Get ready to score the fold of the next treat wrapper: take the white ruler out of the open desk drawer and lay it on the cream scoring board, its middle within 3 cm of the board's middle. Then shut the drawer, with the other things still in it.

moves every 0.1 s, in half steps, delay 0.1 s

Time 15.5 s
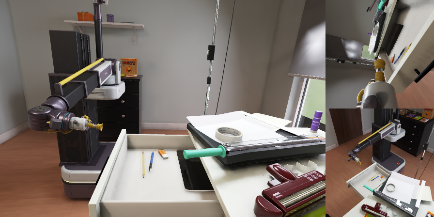C515 R448562389600507503495585447040e400554412

R492612496500500483500
R513606501500500493500
R528588502
R537558503
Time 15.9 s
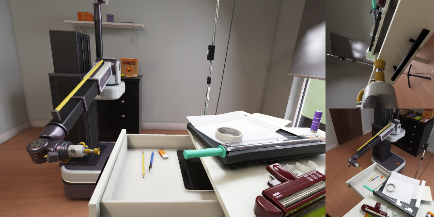C515 R449583388600499503502585447040e401576411

R536526502
R523506501
hold
hold
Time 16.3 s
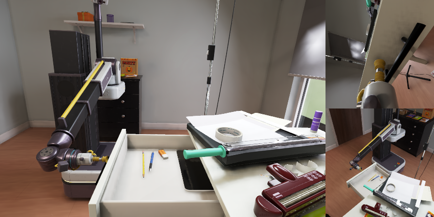C515 R454587389600499503502585447040e405579411

hold
R508500501
R518500502
R533500501
R540498501
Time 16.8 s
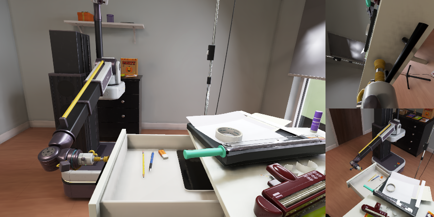C515 R456587389600500503502585447040e408579411

R552498500
R564498501
R580498502
R588498503
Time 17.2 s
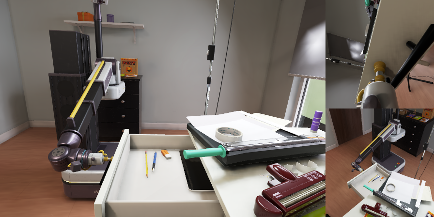C515 R467586389600500503502585447040e418579411

R594498504
R598498504
R600498502
R600498502
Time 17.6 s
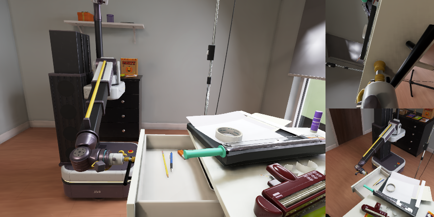C515 R486586390600499503502585447040e435578411

R598498504
R598498504
R598498504
R596500503
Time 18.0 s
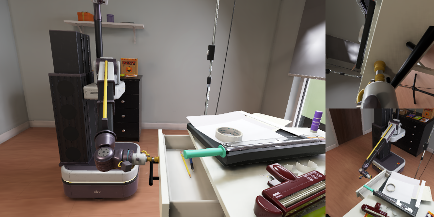C515 R505586390600499503502585447040e453578412

R591500504
R583500502
R571500503
R558498503
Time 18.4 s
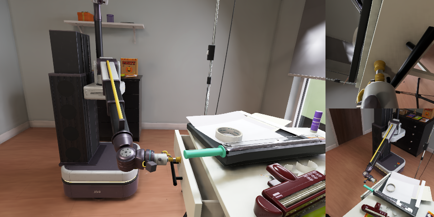C515 R523586391600499503502585447040e467579412

R543498501
R530498501
R514500500
hold
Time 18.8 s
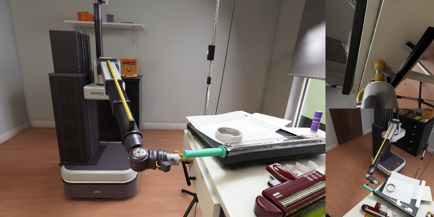C515 R531586391600500503502585447040e473578412

hold
R503500500
R506500501
R508500501
R510500500
